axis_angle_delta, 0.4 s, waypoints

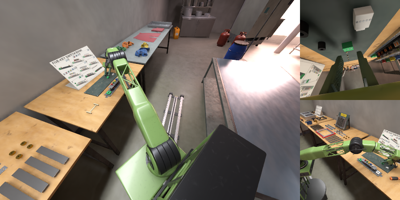R 1022 -151 42, -46 58 -67, -78 -62 0, 34. Base. Camera -2 141 676, 50 -46 -74, -68 -74 0

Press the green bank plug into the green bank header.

position: 0.0 0.0 -2.5; rotation: 0.00 0.01 -1.00 1.8
